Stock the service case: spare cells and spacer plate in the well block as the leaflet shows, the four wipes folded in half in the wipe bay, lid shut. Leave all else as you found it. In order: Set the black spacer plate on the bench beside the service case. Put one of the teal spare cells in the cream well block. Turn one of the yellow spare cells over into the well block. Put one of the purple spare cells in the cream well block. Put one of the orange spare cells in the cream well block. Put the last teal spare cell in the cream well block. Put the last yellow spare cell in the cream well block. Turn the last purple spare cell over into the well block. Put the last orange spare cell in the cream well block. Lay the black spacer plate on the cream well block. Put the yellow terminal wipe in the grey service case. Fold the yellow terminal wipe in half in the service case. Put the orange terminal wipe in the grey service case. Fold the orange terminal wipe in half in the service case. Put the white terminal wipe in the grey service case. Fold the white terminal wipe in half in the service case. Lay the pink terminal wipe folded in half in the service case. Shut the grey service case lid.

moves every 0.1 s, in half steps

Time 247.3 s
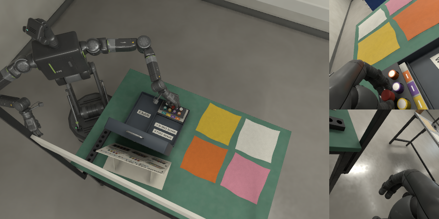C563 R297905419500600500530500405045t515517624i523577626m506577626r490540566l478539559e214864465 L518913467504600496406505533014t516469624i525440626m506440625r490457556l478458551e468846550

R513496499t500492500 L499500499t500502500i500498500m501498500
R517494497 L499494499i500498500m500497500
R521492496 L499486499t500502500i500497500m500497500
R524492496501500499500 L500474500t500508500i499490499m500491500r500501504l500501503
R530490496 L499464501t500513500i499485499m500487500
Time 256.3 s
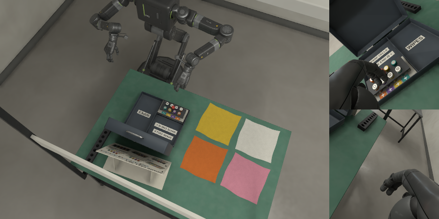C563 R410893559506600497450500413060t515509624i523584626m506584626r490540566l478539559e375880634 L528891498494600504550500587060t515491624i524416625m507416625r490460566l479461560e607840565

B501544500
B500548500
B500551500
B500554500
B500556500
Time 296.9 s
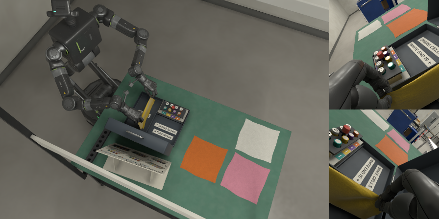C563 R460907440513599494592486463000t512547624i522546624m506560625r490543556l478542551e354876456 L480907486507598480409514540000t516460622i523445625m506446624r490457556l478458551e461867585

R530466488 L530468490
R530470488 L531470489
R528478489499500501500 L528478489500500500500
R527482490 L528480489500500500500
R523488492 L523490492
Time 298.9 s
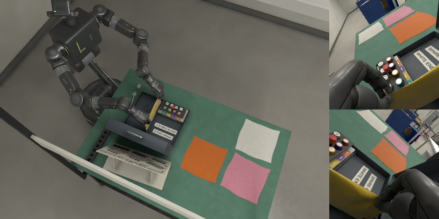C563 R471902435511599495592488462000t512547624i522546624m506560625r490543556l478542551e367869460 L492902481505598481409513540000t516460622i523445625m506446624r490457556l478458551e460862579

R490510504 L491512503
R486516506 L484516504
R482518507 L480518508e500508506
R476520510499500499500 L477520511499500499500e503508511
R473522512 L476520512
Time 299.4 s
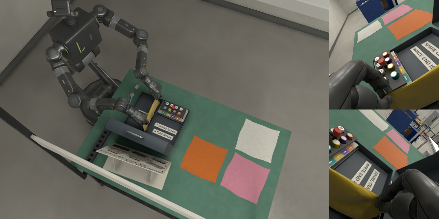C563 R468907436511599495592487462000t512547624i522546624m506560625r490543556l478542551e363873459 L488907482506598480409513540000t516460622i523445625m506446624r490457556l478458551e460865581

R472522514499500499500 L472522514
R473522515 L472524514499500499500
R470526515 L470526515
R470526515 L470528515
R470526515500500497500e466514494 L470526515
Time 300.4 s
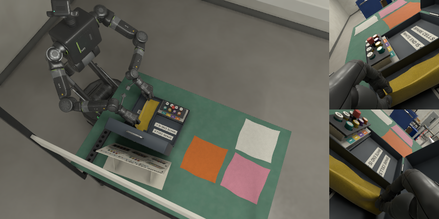C563 R452923443514599494592485463000t512547624i522546624m506560625r490543556l478542551e345884457 L472923489508598480409515539000t516460622i523445625m506446624r490457556l478458551e458876587

R476522512 L476524512
R477520511 L479522513
R480522511 L480522511e497510506
R480520511 L480520511e499508504
R482518510 L482518510
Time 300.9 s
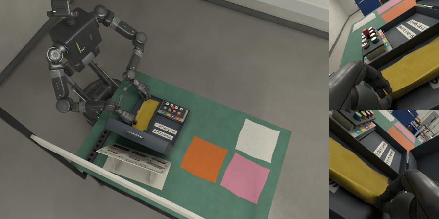C563 R446929446513599494592485463000t512547624i522546624m506560625r490543556l478542551e338887458 L466929492508598480409515540000t516460622i523445625m506446624r490457556l478458551e456879589

R486514508 L484514510
R490510507 L487510507
R493504504 L493506504
hold
R497500503
hold
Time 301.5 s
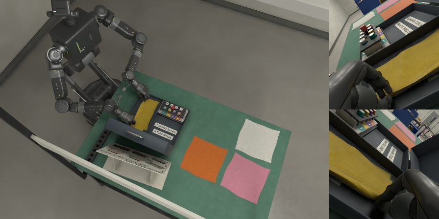C563 R444931447513599494592485463000t512547624i522546624m506560625r490543556l478542551e336888458 L464931492508598480409515539000t516460622i523445625m506446624r490457556l478458551e455881590

R500498503
hold
R500498503499500499500
hold
Rt505520491i498493497m499489495r500500501 Lt500497499i500502499m500500499r500500501l500500501
R503498500t504499499i502509502m500501499r500499502l500499501 L501498501t499509501i501491501m501490501r500500503
R504496499t504479501i503526502m500515500r500499505l500499504 L504496501t499522502i501480501m501478502r500502507l501501504
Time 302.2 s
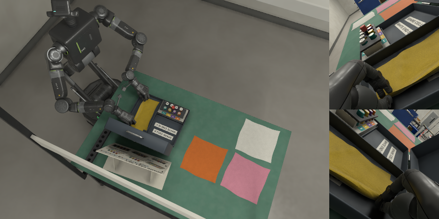C563 R444931447514599494591485463000t512546624i522547625m506560625r490543557l478542551e336889458 L464931492508598480409515540002t516461622i523444625m506444624r490457557l478458551e455881590

R504494501t503469501i503529502m501519500r500498506l501498505 L506494500t499526502i500476500m500480501r500503508l501502505
R501492501t502470501i500523500m500519500r500499504 L504492501t500519501i500482500m500483500r500502506
R501486501t500481499i499514499m500509500l500499502 L499490501t500514500r500501503
R499484501r500500502l500500502 L494486503t500512500r500500502l500500502
R496484504t500491499l500500502 L491484506t500512500
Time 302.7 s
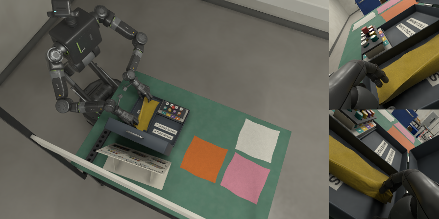C563 R445929446514599494591485463045t515519624i524578626m506581625r490541562l478540556e337888458 L466929492508598480409515539046t515481624i524420626m506420625r490460565l478460557e456880589

R493478504t500490500r500500502 L489478506t500512500l500500502
R491470506t500491500r500500502l500500502 L490472504t499511500
R490458507t500492500 L489460506t499510500
R486446508501502501500 L484448510501502501500t499508500e514474500
R479434513503506503500t500498500r500499501l501499501 L480438514503506503500l501501501
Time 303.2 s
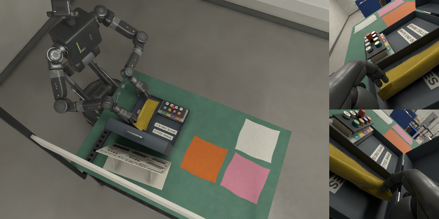C563 R443920447514599494591485462056t515509624i524580625m506581625r490541565l478540559e335885456 L463920493507598480410515540058t514493624i524420626m506420625r490460566l478460559e458877590

R474430520504508504500t500503501 L479432518504508501500t500496500
R473432532504510504500t500504501 L479432529506508503500t501493500
R473440544504510504500t500504500e502482490 L484440544507508504500
R475448561507510504500e510486493 L494448559507510504500
R479456573507510504500t500501500 L502456574507510504500
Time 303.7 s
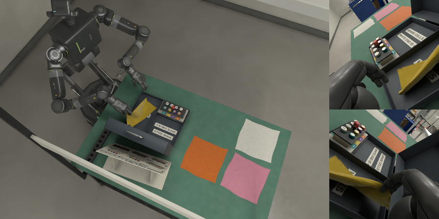C563 R435904457510599498588490453052t515513624i524580625m506581625r490540566l479539560e335880453 L458904502503599485413510548053t515488624i524420626m506420625r490460566l479461560e463869596

R482460582506510506500 L508460579507510504500e523470567
R482462582506512506500 L509462581508510506500
R484466578506510506500 L509464575507508504500
R485470568504508504500 L508470568507508504500
R488476551504508504500 L505478551506508503500
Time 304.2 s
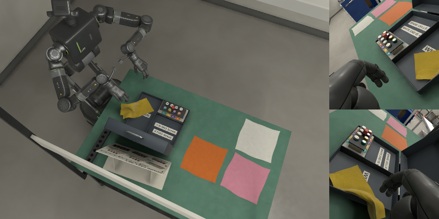C563 R431894478506600502583496444052t515513625i524580625m506581625r490540566l479539560e345881455 L461894523498600491417504556052t515487624i524420626m506420625r490460566l479461560e468863615

R491484534 L503484534504504501500
R494490520501502501500 L501490518
L499494507
R499498501
hold
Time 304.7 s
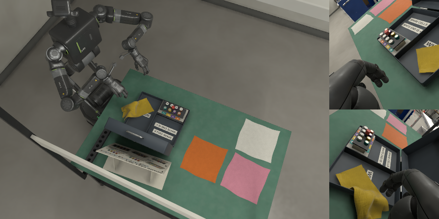C563 R430892483504600503581498442052t515513625i524580625m506581625r490540566l479539560e349881457 L461892528497600493418502557052t515487624i524420626m506420625r490460566l479461560e468861619

hold
hold
L499498501500502500500
hold
R499502501500502500500
R499508501500508500500
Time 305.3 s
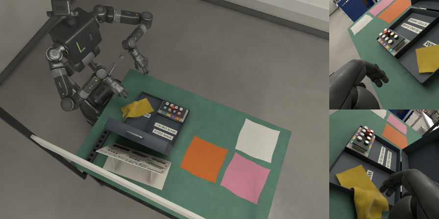C563 R430893483504600503581498442052t515513625i524580625m506581625r490540566l479539560e349881457 L461892528497600493419502558052t515487624i524420626m506420625r490460566l479461560e468861619

R497516500500514500500
R497524500500518500500
R497530500499524501500
R494536500499530501500
R496538499499532501500
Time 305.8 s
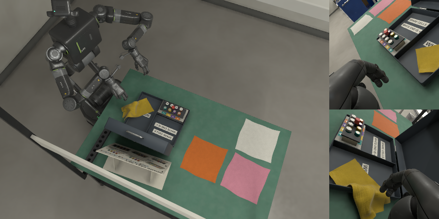C563 R429899482504600502570499429052t515513625i524580625m506581625r490540566l479539560e350886460 L461892528497600493419502558052t515487624i524420626m506420625r490460566l479461560e468861619

R497540500499532501500
R497540500499530501500
R496540499499530501500e508516517
R496540499500530503500
R497538500499526501500
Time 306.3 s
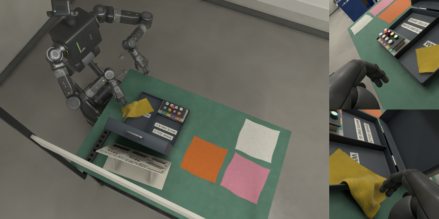C563 R429912482502600500544499410052t515513625i524580625m506581625r490540566l479539560e353891466 L461892528497600493419502558052t515487624i524420626m506420625r490460566l479461560e468861619

R497538500499520501500
R497538500500514500500
R497534500
R497528500500502500500
R497518500
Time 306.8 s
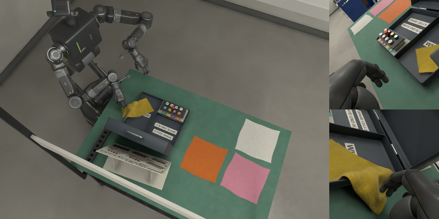C563 R428922482502600500533499406052t515513625i524580625m506581625r490540566l479539560e352896470 L461892528497600493419502558052t515487624i524420626m506420625r490460566l479461560e468861619

R499508501
R499504501
hold
R497498500
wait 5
R497498500
hold
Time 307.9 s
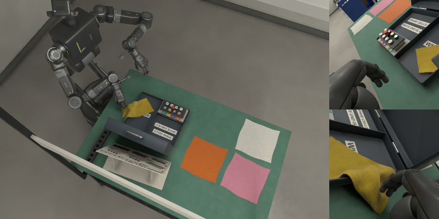C563 R428924482502600500533499406052t515513625i524580625m506581625r490540566l479539560e351896470 L461892528497600493419502558052t515487624i524420626m506420625r490460566l479461560e468861619

hold
hold
R499502501
R499506501499500499500
R497512503
R496520501497500500500
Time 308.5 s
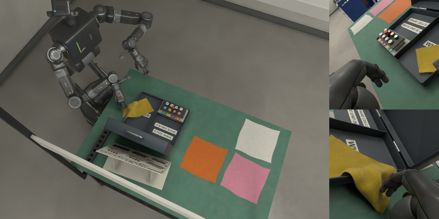C563 R428926482502600499533498406052t515513625i524580625m506581625r490540566l479539560e351897470 L461892528497600493419502558052t515487624i524420626m506420625r490460566l479461560e468861619

R496524501496500499500
R497526503
R496524504499500499500
R497520503499500499500e496502501
R497514503
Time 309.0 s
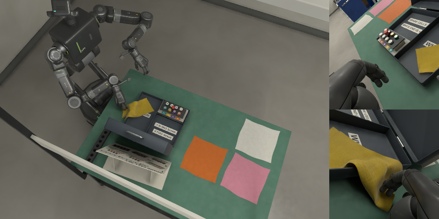C563 R428933482503600497533496406052t515513625i524580625m506580625r490540566l479539560e349899471 L461892528497600493419502558052t515487624i524420626m506420625r490460566l479461560e468861619

R499508501
R499504501
R499502501
hold
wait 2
R499498499t500501500i500498500m500498500
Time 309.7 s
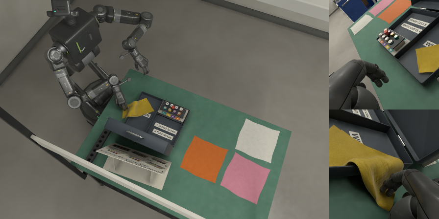C563 R428934482503600497533496406052t515513625i524580625m506580625r490540566l479539560e348899472 L461892528497600493419502558052t515487624i524420626m506420625r490460566l479461560e468861619

R500498494t500505500i500495500m500495500
R500500494m500495500
R500500494t500505500i500495500m500495500
R500498494t500505500i500495500m500495500
R500500494i500495500m500495500
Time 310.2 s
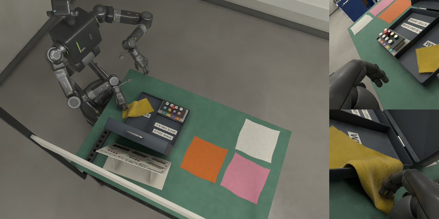C563 R428934481503600497533496406039t515519625i524573625m506573625r490540566l479539560e348899471 L461892528497600493419502558052t515487624i524420626m506420625r490460566l479461560e468861620

R500500494t500505500i500495500m500495500
R500498494t500505500i500494500m500495500
R500500494t500506500i500494500m500495500
R500500494t500506500i500494500m500495500
R500500494t500506500i500494500m500495500
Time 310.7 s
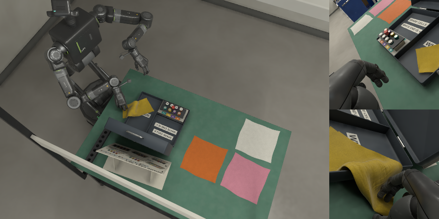C563 R429934479503600497533496406027t515524625i524565626m506566625r490540566l479539560e348898471 L461892528497600493419502558052t515487624i524420626m506420625r490460566l479461560e468861619

R500500494t500506500i500494500m500495500
R500500494t500507500i500494500m500495500
R500500494t500507500i500494500m500495500
R500500494t500507500i500493500m500495500
R500500494t500507499i500493499m500495499
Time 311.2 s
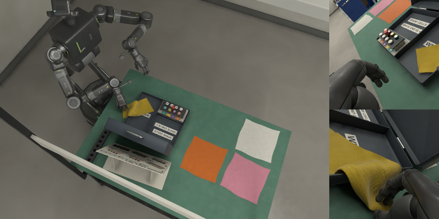C563 R430934478503600497533496406012t515532625i524557626m506560626r490540566l479539560e348898470 L461892528497600493419502558052t515487624i524420626m506420625r490460566l479461560e468861619

Rt500508499i499493499m500495500
R500500497t500508499i499493499m500495500
Rm500495500
Rt500503499i500494499m500494500
Rm500494500
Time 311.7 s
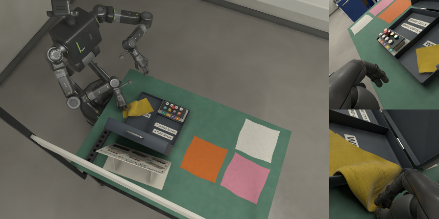C563 R430934477503600497533496406002t515534625i524549625m506553626r490540566l479539560e348898470 L461892528497600493419502558052t515487624i524420626m506420625r490460566l479461560e468861620

Rm500494499
Rt500506499m500498499
Rt501511497i499497499m500497498r500500499l500501499
Rt501515496i498495498m499495497r500500497l500500497
R496500501t501517495m499494497l501500497
R497498500r500500497l501500497
R497494500r500500497l501501497
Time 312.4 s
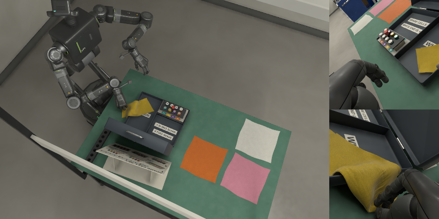C563 R430934477503600497533496406000t514535625i525548625m506550625r490540563l479539557e348898470 L461892528497600493419502558052t515487624i524420626m506420625r490460566l479461560e468861619

R497490500r500500497
R497484500r500500497l500500498
R500478500r500500497l500500498
R500472500l500500498
R499468501r500501498l500501498
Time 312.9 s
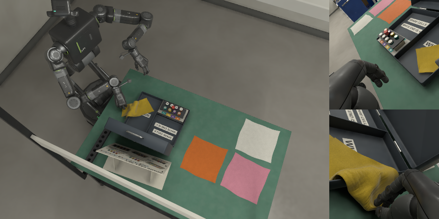C563 R430930477503600497533496406000t514537625i525548625m506550625r491540559l479540553e349897469 L461892528497600493419502558052t515487624i524420626m506420625r490460566l479461560e468861619

R499462501
R499460501r499501498l500501499e513482490
R501458499499498501500r499501499l500501499
R504454499499494501500
R511452500500488500500r500502499l500501499
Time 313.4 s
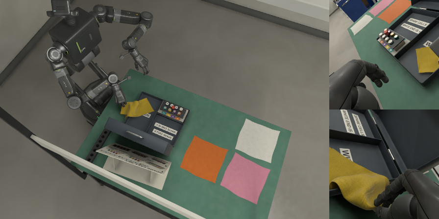C563 R430919477503600496535496406000t514537625i525548625m506550625r490541557l478541551e352893467 L461892528497600493419502558052t515487624i524420626m506420625r490460566l479461560e468861620

R517450497500486500500
R520450495500484500500
R520448495500482500500
R521448493499480499500
R524452493499480499500
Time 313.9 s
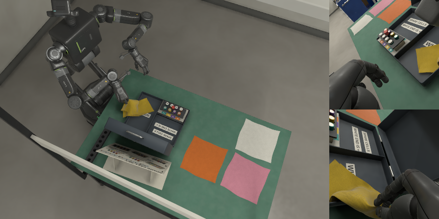C563 R436905475503600496550495413000t514537625i525548625m506550625r490543556l478542551e357886464 L461892528497600493419502558052t515487624i524420626m506420625r490460566l479461560e468861620

R527458490500480500500
R531464486500478500500e511470483
R536472479500476500500
R540478475499474499500
R541482474499474499500
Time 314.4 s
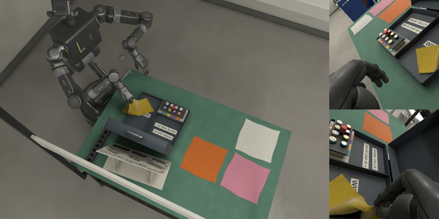C563 R446897471504600497568495427000t514538625i525548625m506550625r490543556l478542551e360879460 L461892528497600493419502558052t515487624i524420626m506420625r490460566l479461560e468861619

R541486474500474500500
R540492475500478500500
R537498475499482499500
R534502475500486497500
R531504475500488497500
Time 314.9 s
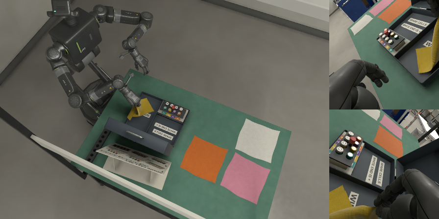C563 R457896463504600497581495441000t514539624i525548625m506549625r490543556l478542551e363875460 L461892528497600493419502558052t515487624i524420626m506420625r490460566l479461560e468861619

R530506479499490499500
R524506482500494500500
R516504487500496500500
R509500494
R503498497499498499500
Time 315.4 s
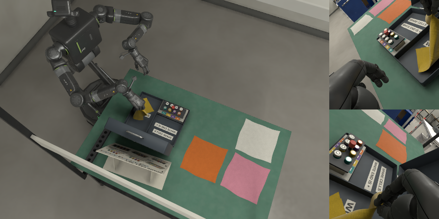C563 R463897459504600498584495446000t513541624i525548625m506548624r490543556l478542551e366873461 L461892528497600493419502558052t515487624i524420626m506420625r490460566l479461560e468861619

hold
R497498500
hold
hold
hold
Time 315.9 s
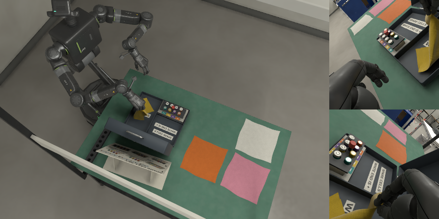C563 R464897459505600497584495447000t513541624i525548625m506548624r490543556l478542551e366874461 L461892528497600493419502558052t515487624i524420626m506420625r490460566l479461560e468861620

hold
hold
hold
hold
hold
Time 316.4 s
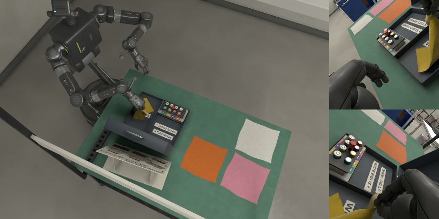C563 R464897459505600497584495447000t513541624i525548625m506548624r490543556l478542551e366874461 L461892528497600493419502558052t515487624i524420626m506420625r490460566l479461560e468861620

hold
hold
hold
hold
hold
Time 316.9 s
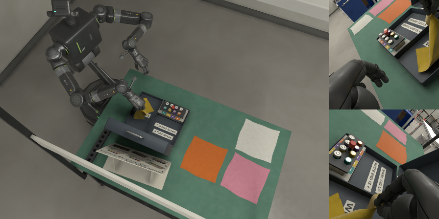C563 R464897459505600497584495447000t513541624i525548625m506548624r490543556l478542551e366874461 L461892528497600493419502558052t515487624i524420626m506420625r490460566l479461560e468861620

hold
hold
hold
R500500500 L500502492500496500500t500495500i500505500m500505500
R501500496500498500500 L502510482499492501500
R503504492501496499500 L505520465497486503500i500505500
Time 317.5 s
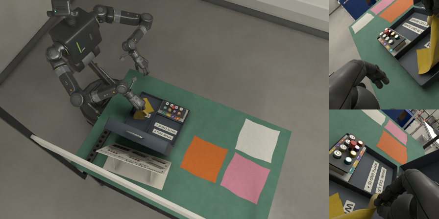C563 R464898458505600497585495447000t513541624i525548625m506548624r490543556l478542551e366873461 L462894525497600492416501555044t515483624i524424626m506424625r490460566l479461560e468862617

R506504486503494497500 L509528449496482504500t500496500i500504500m500503500
R507508482503494500500 L512536435496478504500t500499500i500502500m500501500e491520436
R509508480501492499500 L513540428494474506500t500494499i499504499m500503499r500500498l500500499e487520429
R510508482503492497500 L513542428494472506500t500501500i500501500m500499500r501500500l500500501
R509508480503492497500 L513542431494474506500t500497500i500502500m500502500l500500499
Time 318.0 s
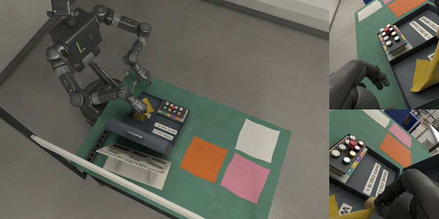C563 R467901453506600501588495453000t513541624i525548625m506548624r490543556l478542551e366873461 L466905506493599487406498534038t515480624i524428625m506426625r490460565l479461559e465868600

R510508482503492497500 L511540436496480504500t500500501i500499500m500500501r500500501l500500501
R510508482503492497500 L508538448497484503500t500496500i500501500m500501500l500500499
R510508482501492499500 L505536459496490501500t500501500i500499500l500500501
R509508483501492499500 L502534467497496500500i500499500
R509508486501492499500 L500528475
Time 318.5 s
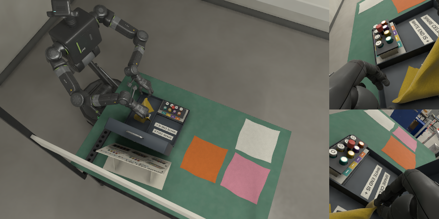C563 R470904448507600503591495460000t513541624i525548625m506548624r490543556l478542551e367872461 L468915494492598484403496524037t515479624i524428625m506427625r490460566l478461560e459873587

R507506487501494499500 L497522480
R506502492501496499500 L499516487
R501500496 L499510493
R500500500
hold
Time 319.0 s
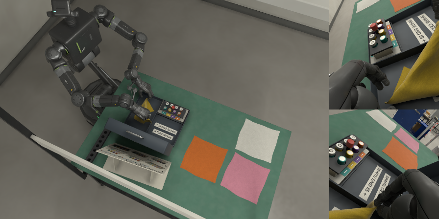C563 R471905445508600504593495463000t513541624i525548625m506548624r490543556l478542551e368872462 L467919490493598484403497524038t515480624i524427625m506427625r490460566l478461560e457875583

hold
hold
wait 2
R499496504
hold
hold
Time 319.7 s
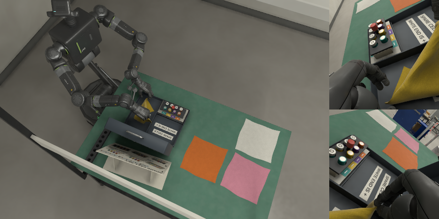C563 R471905446508600504593495463000t513541624i525548625m506548624r490543556l478542551e368872462 L467919490493598484403497524038t515480624i524427625m506427625r490460566l478461560e457875584

R500498503
hold
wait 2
L500502500
L500508500
L501516501e499500499
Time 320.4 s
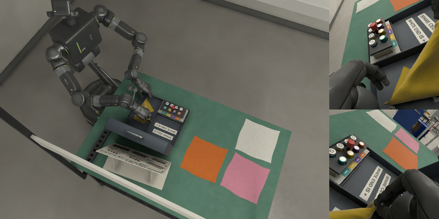C563 R472905446508600504593494463000t513541624i525548625m506548624r490543556l478542551e368872462 L468920490493598484403497524038t515480624i524427625m506427625r490460566l478461560e456875583

L504524501
L506528500
L503530500
L503526500
L501524501
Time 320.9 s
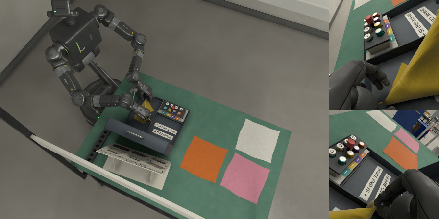C563 R472905446508600504593494463000t513541624i525548625m506548624r490543556l478542551e368872462 L469928490493598484403497524038t515480624i524427625m506427625r490460566l478461560e455877583

L500518500
L499512501
L499506501
hold
L500500503
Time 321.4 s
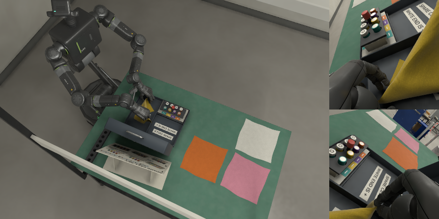C563 R472905446508600504593494463000t513541624i525548625m506548624r490543556l478542551e368872462 L469932490493598484403497524038t515480624i524427625m506427625r490460566l478461560e454879583

hold
hold
hold
Lt500495500i500505500m500504500
hold
Li500505500m500504500
